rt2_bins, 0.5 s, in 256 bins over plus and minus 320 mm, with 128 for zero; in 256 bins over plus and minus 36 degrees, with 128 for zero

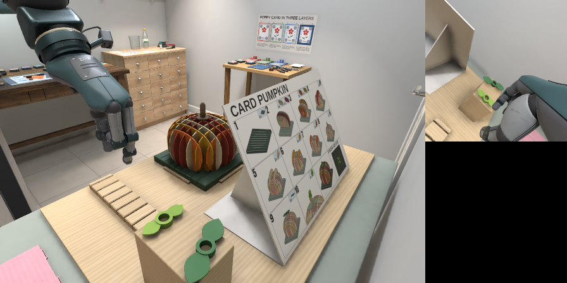R 345 -515 1063, -1 -1 -100, 47 -88 0, 21, tips 15 21 124, 15 72 126, 7 44 75. Base. Camera 359 -858 1246, 34 81 -47, 93 -38 1

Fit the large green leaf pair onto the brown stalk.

0 150 93 118 128 128 130 199 128 128 128 128 128 128 128 128 128 128 128 128
